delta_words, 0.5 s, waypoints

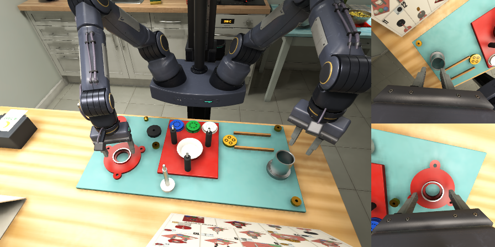R -246 580 412, 0 100 0, -99 0 -15, 80. L 300 451 331, 0 100 0, -71 0 71, 36. Base. Camera 1495, -2 73 68, 100 3 0

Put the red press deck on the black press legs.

R right 2 down 18 L right 0 tipaway 0 B500500500
